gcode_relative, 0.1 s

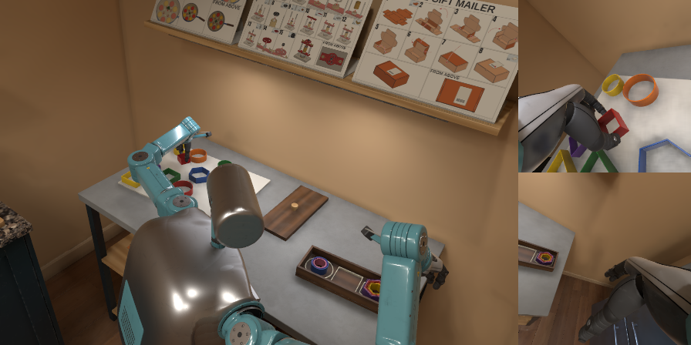R 436 -363 390, 0 0 -100, 100 0 0, 96, tips 15 -12 123, 21 106 124, 4 106 125. L 303 805 80, 0 0 -100, 9 -100 0, 24, tips 15 -19 124, 16 -72 125, 7 -44 66. Base. Camera -190 -759 1110, 40 72 -56, 89 -45 6

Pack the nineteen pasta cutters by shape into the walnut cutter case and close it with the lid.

T2 G91 G1 X9.2 Y-15.5 Z9.1 A0.0 B-0.1 C-2.0 S9.3
